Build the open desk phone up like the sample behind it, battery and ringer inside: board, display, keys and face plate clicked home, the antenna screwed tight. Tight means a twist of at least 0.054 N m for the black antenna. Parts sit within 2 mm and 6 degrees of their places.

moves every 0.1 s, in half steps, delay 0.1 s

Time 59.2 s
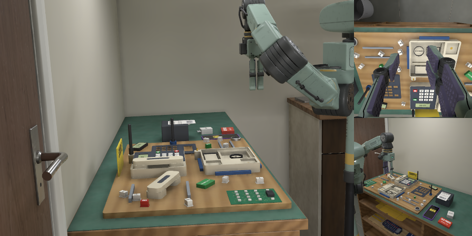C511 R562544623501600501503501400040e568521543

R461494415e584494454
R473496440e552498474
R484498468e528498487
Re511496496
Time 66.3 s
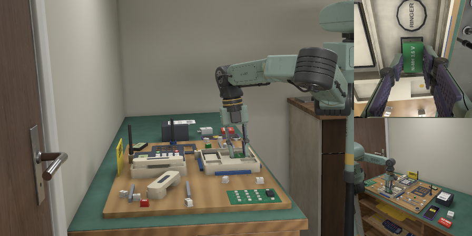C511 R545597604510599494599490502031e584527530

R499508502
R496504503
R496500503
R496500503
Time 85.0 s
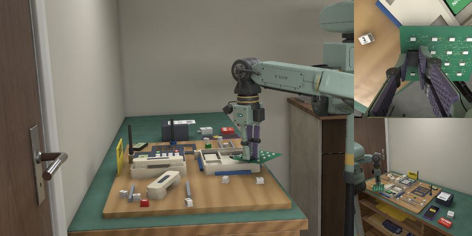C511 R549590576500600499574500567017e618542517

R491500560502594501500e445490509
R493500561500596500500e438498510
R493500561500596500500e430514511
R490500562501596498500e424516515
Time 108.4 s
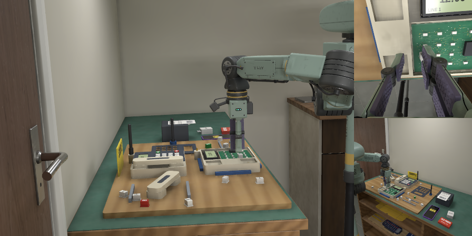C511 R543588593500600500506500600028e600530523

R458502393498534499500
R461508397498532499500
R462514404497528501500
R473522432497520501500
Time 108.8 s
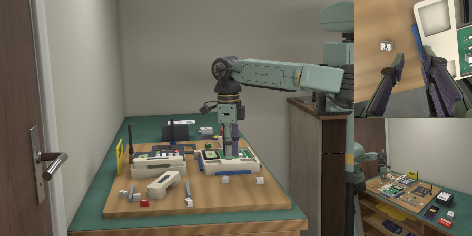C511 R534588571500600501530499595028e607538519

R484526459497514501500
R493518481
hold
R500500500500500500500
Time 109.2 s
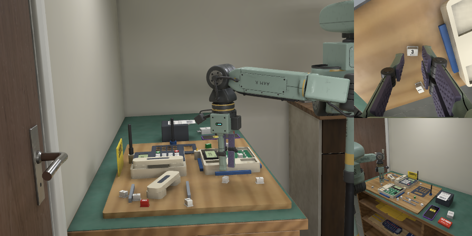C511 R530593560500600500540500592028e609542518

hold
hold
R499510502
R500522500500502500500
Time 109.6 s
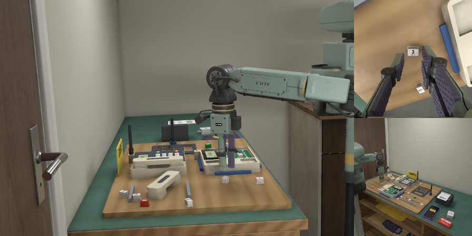C511 R530593560500600500540500592028e609542518

R500530500
R500530500
R500522500
R500512500
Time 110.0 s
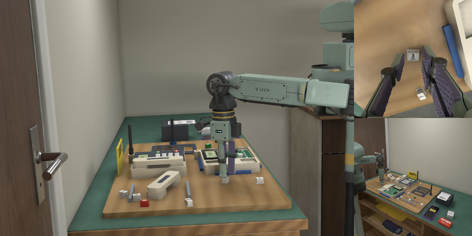C511 R530598561500600500541500591028e609544518

hold
R500502500500502500487
R500500500
R500500500500500500500
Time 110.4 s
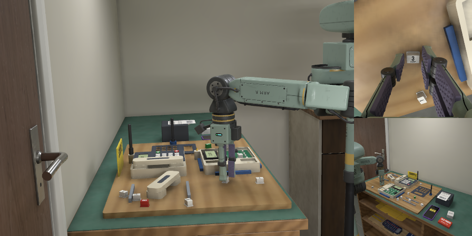C511 R530600560500600500542500591026e609545518

hold
hold
hold
R500500500500500500493
R500500500500500500504
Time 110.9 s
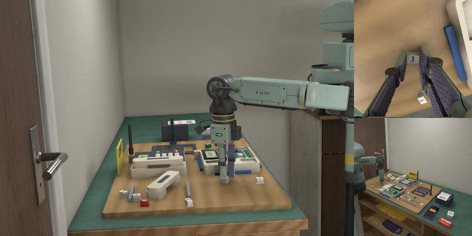C511 R530600560500600500542500591019e609545518

hold
hold
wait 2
R500492500
R500482500e500498500
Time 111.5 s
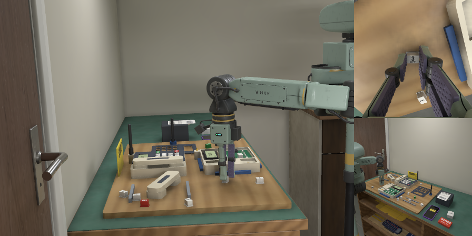C511 R530600561500600500542500591019e609545518

R502464505e496488503
R502450519500496500500e491478505
R503450553500488500500e475464510
R507460588500480500500e460460514
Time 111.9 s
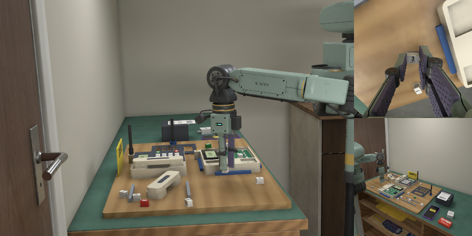C511 R530591563500600500539500592019e608543518

R510478609500474500500
R510494613500470500500
R511500621501468498500
R512500619503468499500
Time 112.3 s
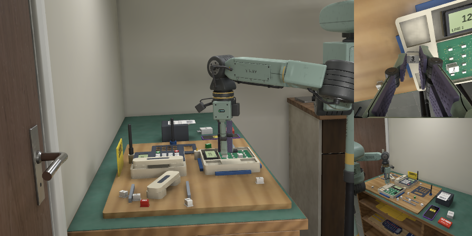C511 R532587586500600499520501598019e598534522

R510502613502470501500
R510504605502474501500
R507510583503482499500
R506514552503490499500e457512519
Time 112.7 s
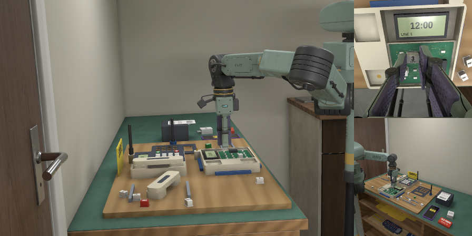C511 R535588610500600499500501600019e582526531

R503510526e475522506
Re491512500
hold
hold
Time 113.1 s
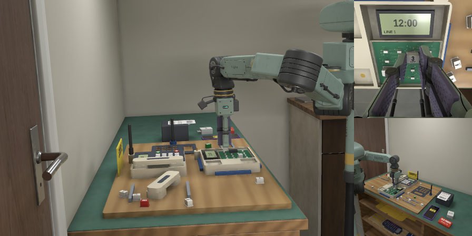C511 R536589615500600500497500600019e576527534

R498512499
R498520499
R500520500
R501514498
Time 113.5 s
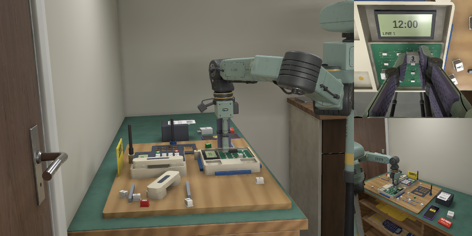C511 R535592614500600500497500600019e576528534

R501510498
R500508500
R500506500
hold
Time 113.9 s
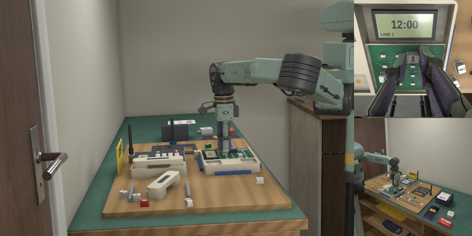C511 R535594614500600500497500600019e576529533

hold
R500504500
R500506500
R500508500
R500512500
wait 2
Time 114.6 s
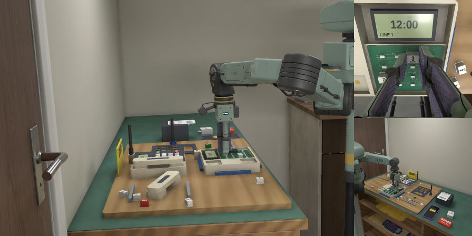C511 R535595615500600500497500600019e575530533

hold
R501506498
R501502498498500499510
R501500498498500499505
R500500500
hold
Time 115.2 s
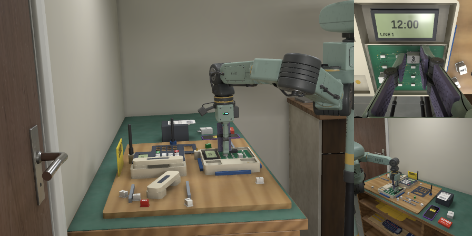C511 R535595614500600500497500600025e576529534

hold
hold
R500492500
R502482496500502500504
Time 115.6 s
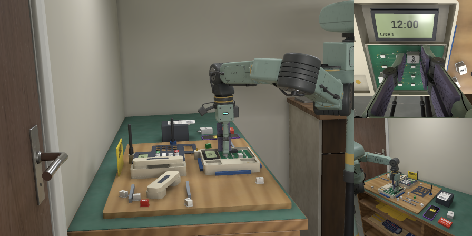C511 R535595614500600500497500600024e575529534

R507472477500516500500
R515470450500534500500
R526476417500558500500
R533486394500578500500
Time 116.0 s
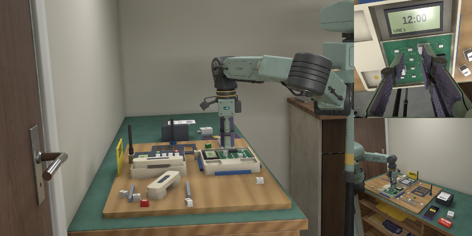C511 R538589607500600500515500599029e581529530

R535494386500588500500e604576446
R535498386500590500500
R533502389498588499500
R534504392498588499500e608528483
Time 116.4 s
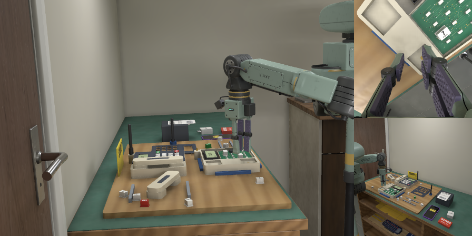C511 R545587583499600501571500571028e603544519

R536508389498586499500e626478496
R536512389498580499500e624464506
R527520415498560499500e587480509
R517526446498540499500e554486508
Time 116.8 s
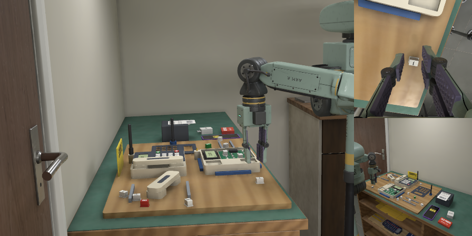C511 R553590558500600501599500514028e632544517

R506518474497522501500e526488506
R502506492
hold
hold
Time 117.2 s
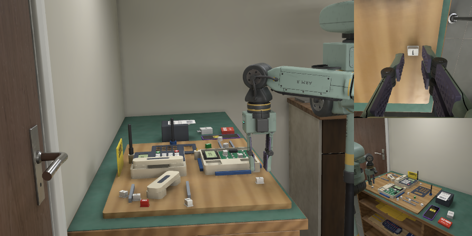C511 R554593555500600500600500504028e635543518

R500510500
R499522502
R499530502
R499530502
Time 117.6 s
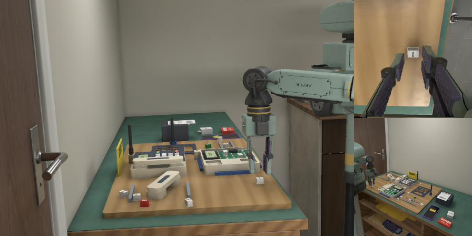C511 R553596555500600500600500504028e635544518

R500522500
R500512500
hold
R500500500500500500487
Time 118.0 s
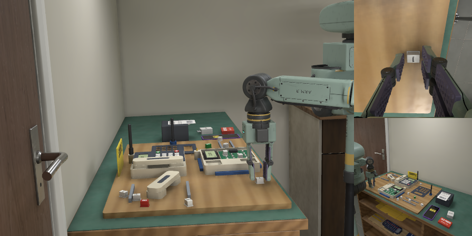C511 R553600555500600500600500504028e635546518

R500500500
hold
hold
hold
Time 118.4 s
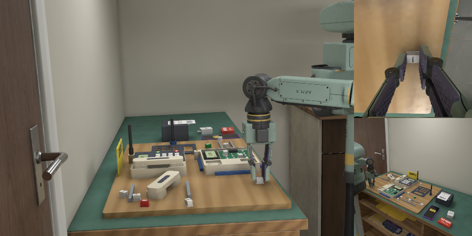C511 R553600555500600500600500504020e635546518

hold
R500500500500500500493
R500500500500500500504
hold
hold
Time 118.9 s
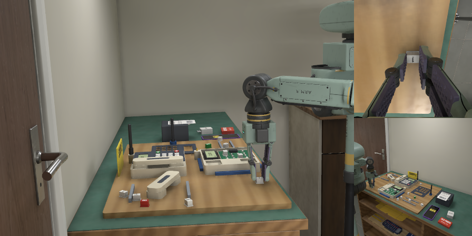C511 R553600555500600500600500504019e635546518

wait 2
R500492500
R499482502500502500500
R497464512500518500500
R490452526501538498500
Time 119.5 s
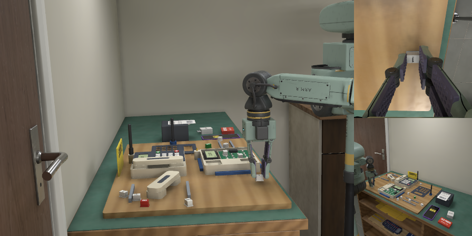C511 R553597555500600500600500503019e635545518

R479454552501562498500
R470464576500580500500
R464478589500588500500
R464490589500588500500e407482504
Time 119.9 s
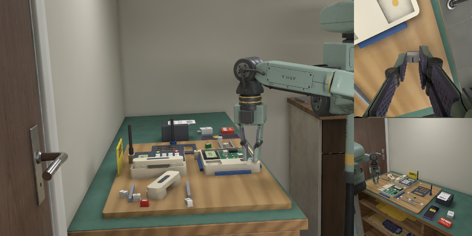C511 R549588568500600499589500455019e624542517

R467498586502588501500e413472514
R466500588502588501500e405488517
R463502591502588501500e394502522
R465506587502580501500
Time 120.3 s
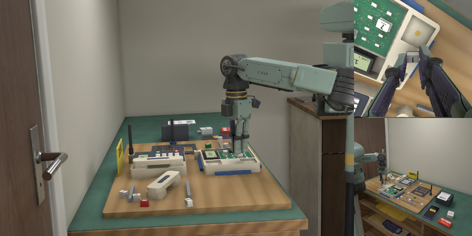C511 R541587587500600500543500410019e603539520

R472510571502560501500
R480512550500540500500
R490508526500520500500
hold
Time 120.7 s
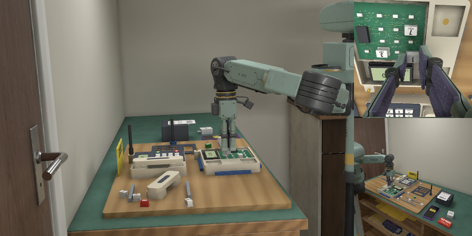C511 R536590601501600499503499400019e583540526

hold
hold
hold
R500510500
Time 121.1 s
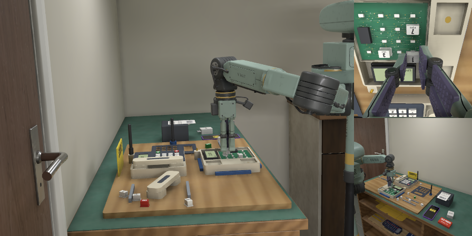C511 R536589601500600500503500400019e584541526

R500520500
R500520500
R500516500
R500510500
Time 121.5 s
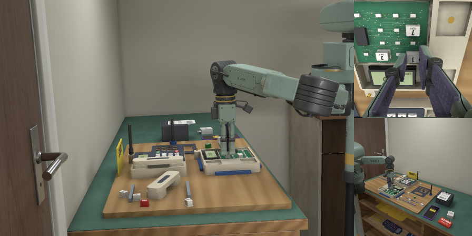C511 R536593601500600500503500400019e583542526

R500508500
hold
R500502500
hold
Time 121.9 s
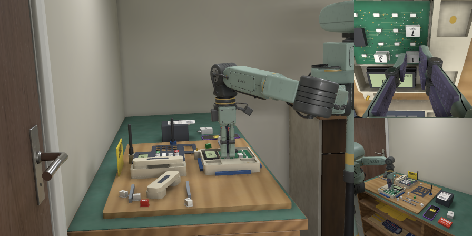C511 R536594601500600500503500400019e583543526

hold
R500502500
R500506500
R500508500
R500510500
hold
R500510500
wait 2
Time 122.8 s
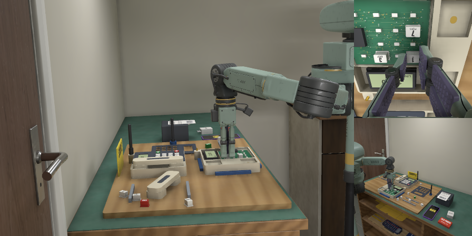C511 R536595601500600500503500400019e583543526

R500506500
R500502500500500500510
R500500500500500500505
hold
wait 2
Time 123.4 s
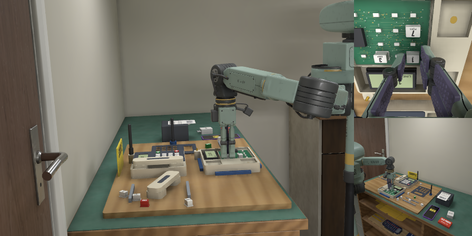C511 R536595601500600500503500400024e583543526

hold
R500492500
R499482502500498500504
R496474513500480500500
R490472531500460500500
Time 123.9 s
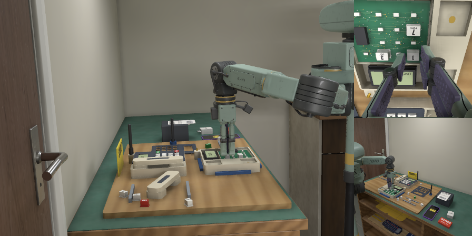C511 R536592602500600500505500400026e583542526

R482478547500440500500
R476486559500424500500
R476492564502416501500
R477496562502416501500
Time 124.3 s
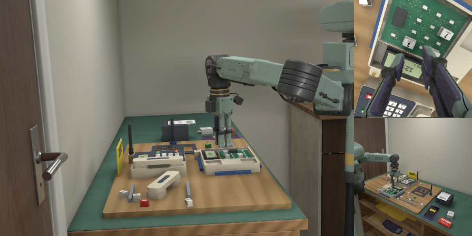C511 R531588614500600500558500419028e573531535

R478498560500416500500e456466545
R478500560500414500500e450488545
R477502562502414501500e448504544
R476504564502412501500e447512546
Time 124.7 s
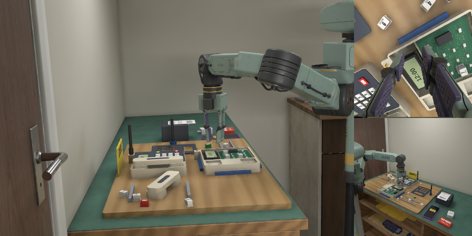C511 R527588626500600500592499461028e565527543

R478510565500414500500e451500552
R479514561500422500500e454506549
R483518545501440503500e463520535
R489522528501460503500e477520520
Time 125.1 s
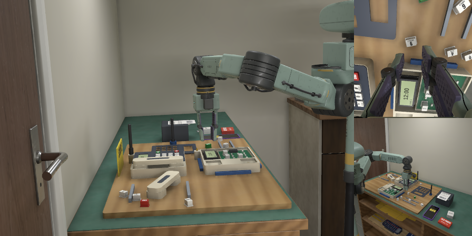C511 R522590640500600500597500524028e552529555

R496516513502480501500e489512508
R498506504500494500500
hold
hold
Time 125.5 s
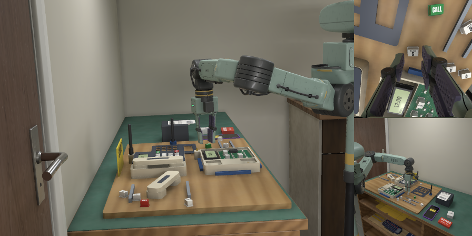C511 R521593642500600500595500533028e551531557

R501510498
R501522498500498500500
R500530500
R502530501
